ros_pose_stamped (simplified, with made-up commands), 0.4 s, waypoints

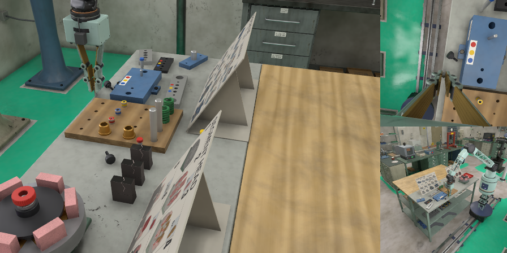R 811 -269 896, 0 0 -100, 1 -100 0, 11. Base. Camera -253 -853 1515, 81 18 -56, 23 -97 2
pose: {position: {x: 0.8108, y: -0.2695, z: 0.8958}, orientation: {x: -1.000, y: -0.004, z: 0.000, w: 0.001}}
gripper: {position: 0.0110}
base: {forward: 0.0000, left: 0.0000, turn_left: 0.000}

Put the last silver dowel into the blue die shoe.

pose: {position: {x: 0.8108, y: -0.2695, z: 0.9012}, orientation: {x: -1.000, y: 0.000, z: 0.000, w: 0.000}}
gripper: {position: 0.0000}
base: {forward: 0.0003, left: 0.0001, turn_left: 0.000}
